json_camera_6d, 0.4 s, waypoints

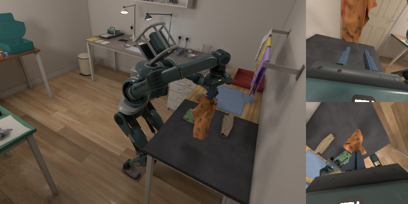R 292 -26 905, -5 82 56, -83 28 -49, 3. L 323 47 1142, -52 59 -61, -85 -34 39, 40. Base. Camera 1592, 6 -82 -57
{"right": {"position": [0.292, -0.026, 0.905], "rotation": [0.562, 0.491, -0.665, -0.825, 0.282, -0.489], "gripper": 0.003}, "left": {"position": [0.323, 0.047, 1.142], "rotation": [-0.026, -0.729, -0.684, -0.854, -0.340, 0.394], "gripper": 0.040}, "base": [0.000, 0.000, 0.000]}

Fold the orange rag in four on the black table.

{"right": {"position": [0.292, -0.026, 0.905], "rotation": [0.563, 0.491, -0.665, -0.825, 0.282, -0.490], "gripper": 0.005}, "left": {"position": [0.323, 0.047, 1.142], "rotation": [-0.026, -0.726, -0.687, -0.854, -0.342, 0.393], "gripper": 0.040}, "base": [0.000, 0.000, 0.000]}
